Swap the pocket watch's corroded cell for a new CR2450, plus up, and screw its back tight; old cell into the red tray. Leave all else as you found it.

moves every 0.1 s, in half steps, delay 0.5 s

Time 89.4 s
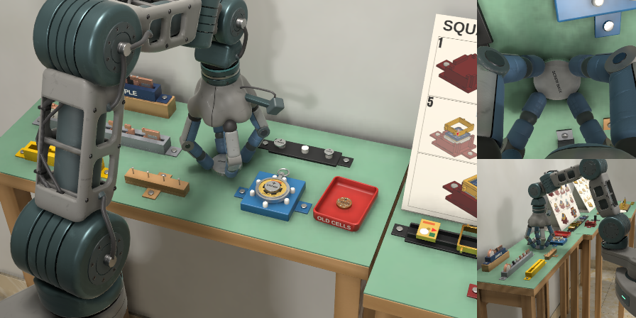C540 R483710504500600500403500478040t500471657i529500657m500530656r471500656e448618446

Rt500505498i491500497m500491497r509500497
R500506500i489500496m500490496r510500496
R500502500t500506498m500488496r511500496
R500498500t500507497i487500495m500487495r512500495
R501492498t500508497i486500494m500486494r514500494
R505478493500498500500i485500493m500485493r515500493
R510466485t500509496i483500492m500484493r516500493
R526456467t500510496i482500492m500483492r517500492
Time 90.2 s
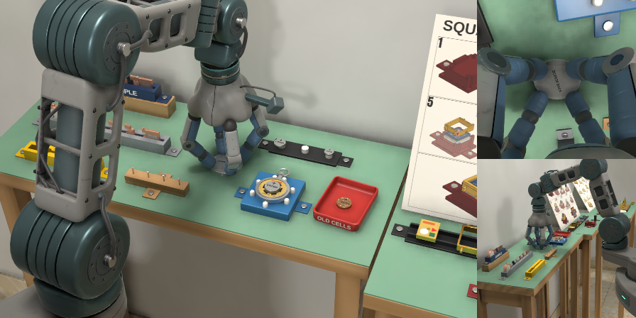C540 R483710504500600500403500478034t500474656i527500656m500527656r474500656e448618446

R542454449t500511495i481500491m500481491r518500491
R552464434500498500500t500512495i480500491m500480491r519500491
R553478432i479500489m500479490r521500490
R546492439t500513494i478500489m500478489r522500489
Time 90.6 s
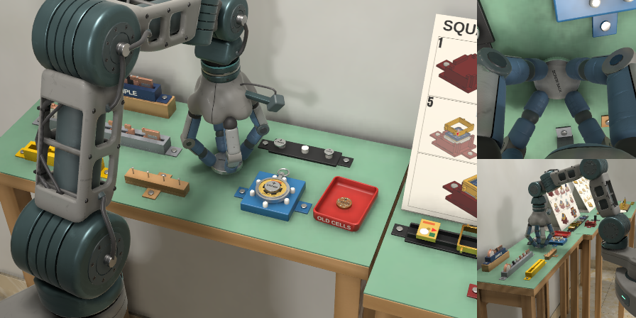C540 R483707503500600500403500477034t500474656i527500656m500527656r474500656e448618444

R536502452t500514493i477500488m500477488
R524510470t500515493i476500487m500476488r524500488
R513512482500498500500i475500487m500475487r525500487
R505508493t500516492i474500486m500474486r526500486
